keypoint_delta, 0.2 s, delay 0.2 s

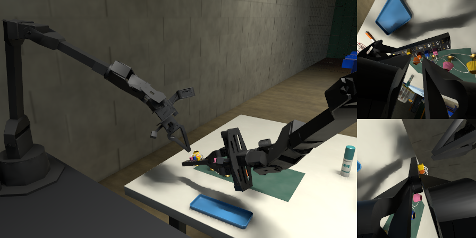R 83 361 679, -62 39 68, -24 -92 31, 11. L 24 338 718, 62 75 -23, -6 33 94, 17. Camera 459, 0 33 94, 100 0 0

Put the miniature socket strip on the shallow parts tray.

R500500500499496501501505498 L494512524508486468490493477
